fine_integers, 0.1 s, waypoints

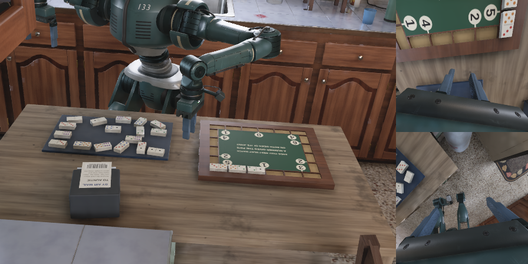R 364 -203 1063, 0 0 -100, 0 -100 0, 110. L 402 419 920, 1 1 -100, 99 14 1, 35. Base. Camera 1523 1001 1647, -78 -38 -50, -48 88 7
36383,-20277,106285,-31409,-2,3,11000,40241,41874,92002,20654,23664,154,3486,0,0,0

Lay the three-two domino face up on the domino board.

36367,-20273,106309,-31408,-2,0,11000,36027,31955,91376,23541,20822,-144,3486,26,-32,-4
